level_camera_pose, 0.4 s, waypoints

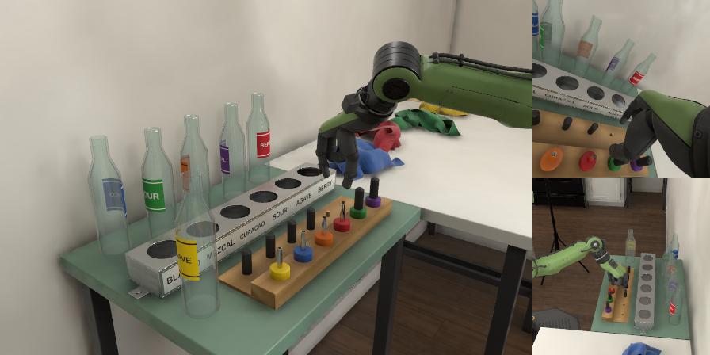R 121 308 748, 0 100 0, -51 0 86, 26, tips 15 19 124, 15 75 125, 6 43 73, -10 41 64. Base. Camera 1237, 0 38 92, 100 1 0
R530577437500600500449500586026t500500500i500500500m500500500r500500500 B500500500

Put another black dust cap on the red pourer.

R519586436500600500436500577026r500499502
